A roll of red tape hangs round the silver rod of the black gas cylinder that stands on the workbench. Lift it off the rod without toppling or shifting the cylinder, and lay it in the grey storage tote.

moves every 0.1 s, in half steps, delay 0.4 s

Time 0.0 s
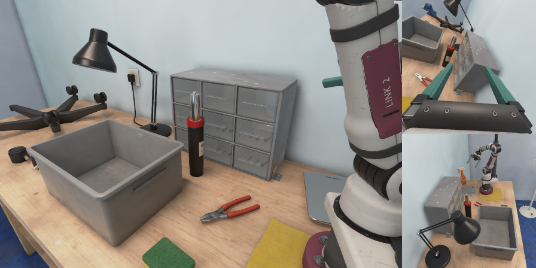C526 R571520369440530574563461567080

hold
R503500500497498500500
R506500501493498501500
R511500504484494499500
R517498509477492500500
R523498517470490498500
R528500526465492494500
R528500536463492491500
R526498546464494490500
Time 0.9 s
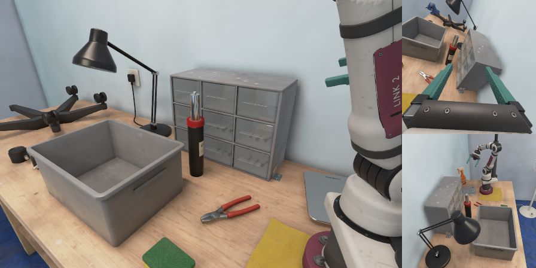C526 R573520369437536569561467572080

R519500557465496487500
R512500567465498484500
R499500580467500480500
R486500592470502478500
R466500597477504477500
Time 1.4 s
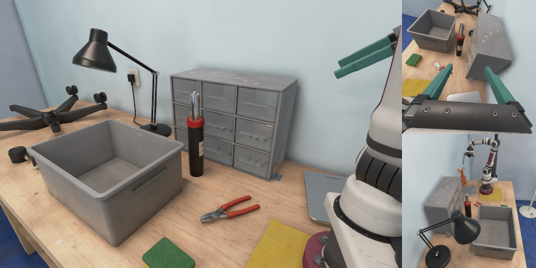C526 R579520378435559548553489584080

R448500596483506478500
R433500590488508481500
R421500581492508483500
R411502571496508485500
R404502562500508490500
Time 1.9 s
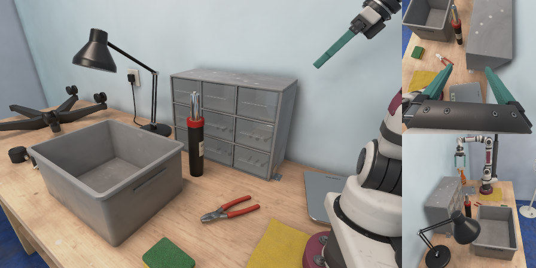C526 R575521399448581527551504586080

R398504551502506493500
R392504541502506496500
R388506531502506496500
R386508523503506498500
R384512514504506502500
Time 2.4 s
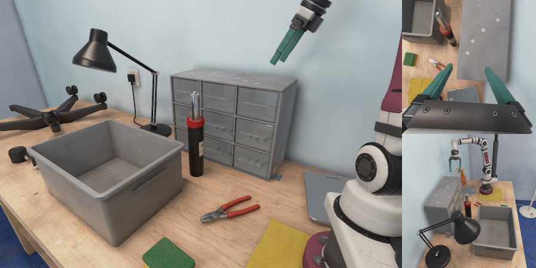C526 R553522418462589523557503582080

R384514504505504504500
R384518497504504505500
R386522490505504506500
R391528483505502506500
R400532479505502509500
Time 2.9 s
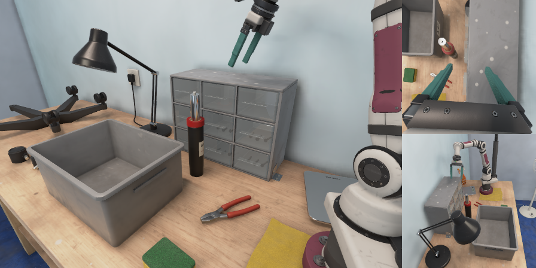C526 R524524424467591526561500579080

R420536479
R445540482502500506500
R470540488501500504500
R488532494
R496522498
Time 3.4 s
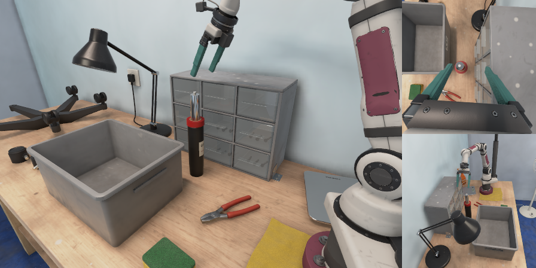C526 R497531421464588530563499577080

R500514500
R500508500
hold
hold
R502502499
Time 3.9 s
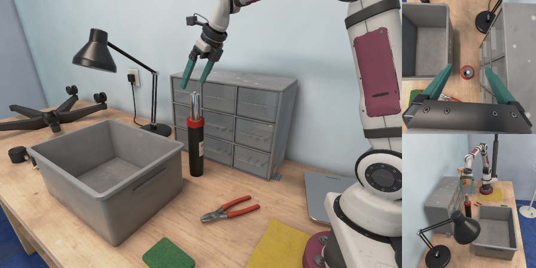C526 R491539419462587531564500577080

R503510498
R503522498
R503542498
R503562498
R503576498
R502582499
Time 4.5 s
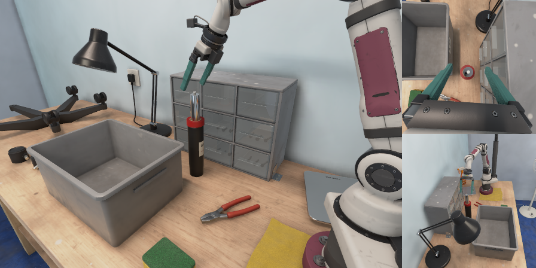C526 R492541419462587531564500577080

R500576497
R500568497
R500554500
R501540502500500500493
R500526500
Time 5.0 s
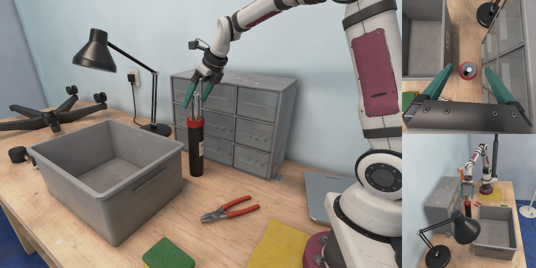C526 R492556418462587531564500577080

R500514500
hold
hold
R500500500500500500483
hold
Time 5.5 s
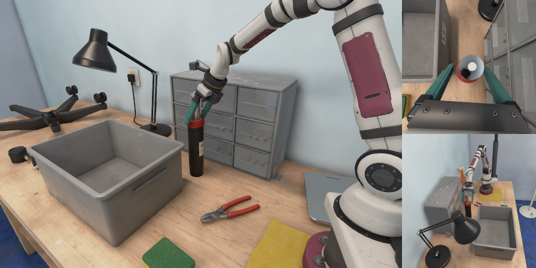C526 R492569418462587531564500577073

hold
hold
R500500500500500500494
hold
hold
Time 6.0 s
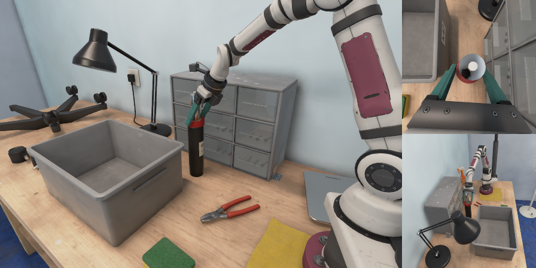C526 R492570418462587531564500577060

R500492500
R500480500
R500464500
R500448500
R500430500
R500420500
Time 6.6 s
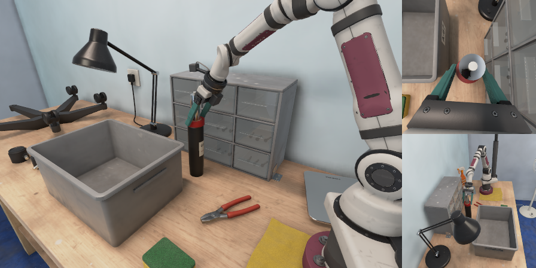C526 R492570418462587531564500577060

R500414500
R500412500
R499410498
R493416498
R479430493
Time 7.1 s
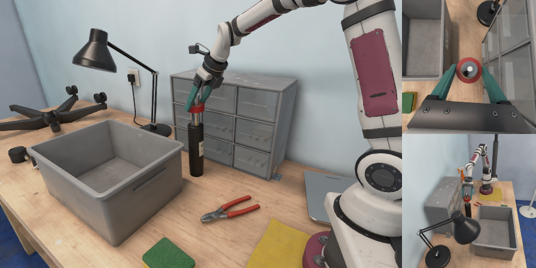C526 R492555418462587531564500577060

R462450487
R437482478501496502500
R418510470501494502500
R407536466501490502500
R406552464500488500500
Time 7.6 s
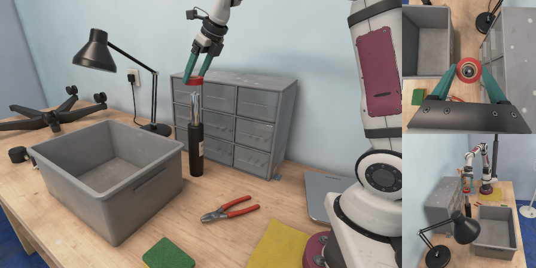C526 R490532417462587531564500577060

R410566466500486503500
R413574466500484503500
R417578468500484503500
R421582470498486501500
R425586472500486503500
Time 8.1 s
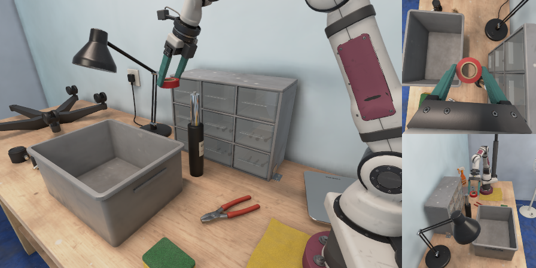C526 R471537410461587529559499581060

R428590475501484502500
R432594477501484502500
R436596479500486503500
R441598483500486503500
R442602484500486503500
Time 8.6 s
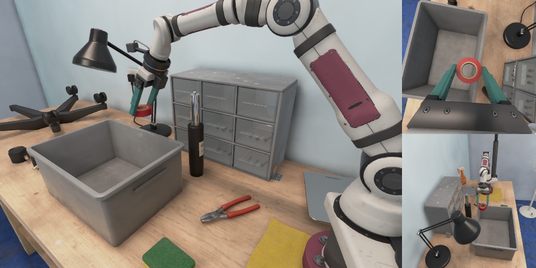C526 R450557402458587524549500587060

R447604488501490502500
R453606488500494500500
R459608493
R465608497500498503500
R474600500
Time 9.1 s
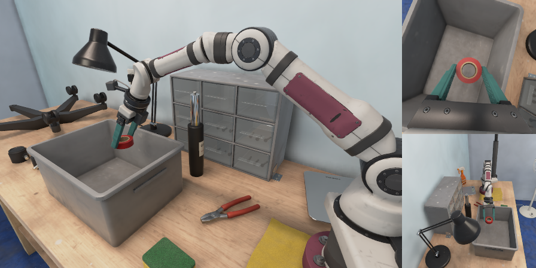C526 R434581397455587518537500593060

R483586501
R490568500
R496548501
R498530501
R498518501
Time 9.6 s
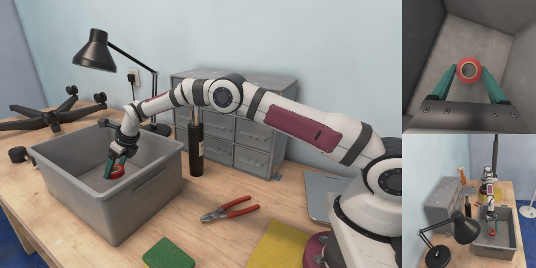C526 R424608395454587516534500594060

R500512500
R500508500
hold
hold
R500500500500500500520
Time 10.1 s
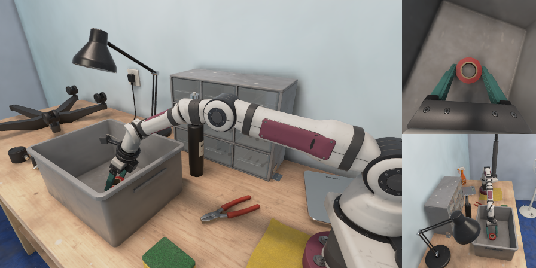C526 R423619395454587517534500594060

hold
hold
hold
hold
R504490499
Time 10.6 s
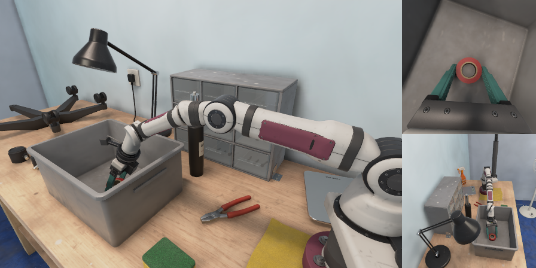C526 R423620395454587517534500594061

R510478497
R519458492
R527438489
R533420487500500500500
R537408486
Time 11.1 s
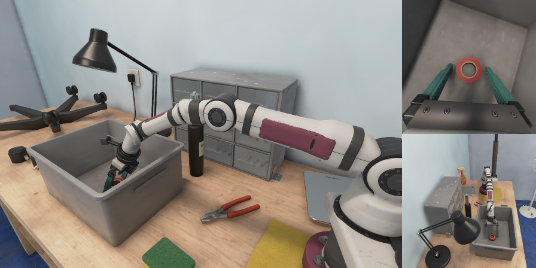C526 R424619395453587517534500594080

R540404487501500502500
R542404485
R542402485500500503500
R540404487500500503500
R536412487
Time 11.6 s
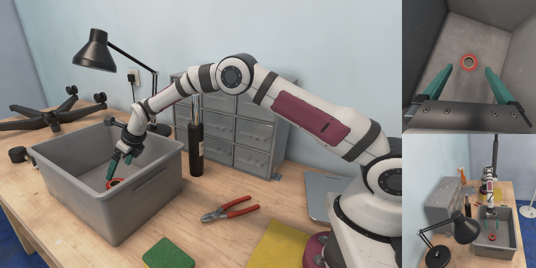C526 R431600392453586517534500594080

R531426488500500500500
R524446492500500500500
R516466495
R506484498
R502494499
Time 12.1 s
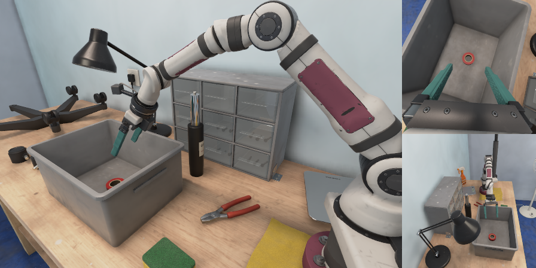C526 R441577388450585518534500594080

hold
hold
hold
hold
hold
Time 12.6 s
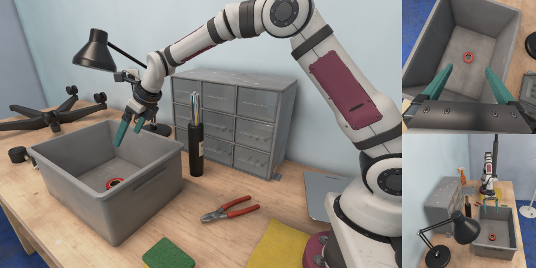C526 R444570387450585518534500594080

hold
hold
hold
hold
hold
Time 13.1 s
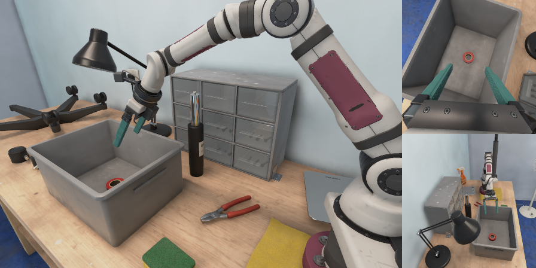C526 R444571387450585518534500594080

hold
hold
hold
hold
hold
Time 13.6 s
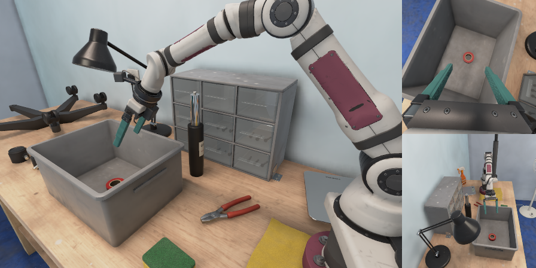C526 R444571387450585518534500594080

done
